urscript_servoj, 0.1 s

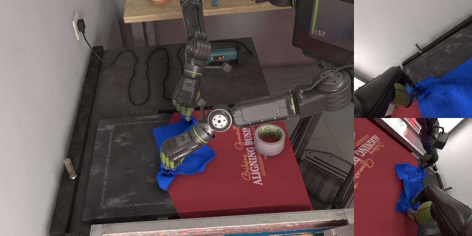R joints 83 74 -105 119 47 -44 39, 446 -299 42, 4 -13 -99, 92 38 -1, 0, tips 16 39 123, 17 58 125, 7 45 63, -10 43 56, -22 42 51. L joints 75 -16 -96 32 -124 29 -146, 649 -189 45, 21 -14 -97, -81 53 -26, 0, tips 17 -38 123, 17 -55 124, 7 -45 63, -10 -43 56, -22 -42 51. Torso joints 397. Camera 1164 428 946, -50 -55 -66, -68 72 -8
servoj([1.4454, 1.2872, -1.8413, 2.0824, 0.8143, -0.7722, 0.6892]) # right
rq_move(255) # right
set_thumb([0.016, 0.039, 0.123]) # right
set_index([0.017, 0.058, 0.125]) # right
set_middle([0.007, 0.045, 0.063]) # right
set_ring([-0.010, 0.043, 0.056]) # right
set_little([-0.022, 0.042, 0.051]) # right
servoj([1.3091, -0.2796, -1.6695, 0.5592, -2.1572, 0.5040, -2.5419]) # left
rq_move(255) # left
set_thumb([0.017, -0.038, 0.123]) # left
set_index([0.017, -0.055, 0.124]) # left
set_middle([0.007, -0.045, 0.063]) # left
set_ring([-0.010, -0.043, 0.056]) # left
set_little([-0.022, -0.042, 0.051]) # left
set_torso([0.397])

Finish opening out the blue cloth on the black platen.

rq_move(254) # right
set_thumb([0.016, 0.050, 0.119]) # right
set_index([0.018, 0.047, 0.120]) # right
set_ring([-0.010, 0.043, 0.057]) # right
rq_move(205) # left
set_thumb([0.015, -0.019, 0.124]) # left
set_index([0.015, -0.074, 0.125]) # left
set_middle([0.006, -0.044, 0.069]) # left
set_ring([-0.010, -0.041, 0.062]) # left
set_little([-0.021, -0.040, 0.056]) # left
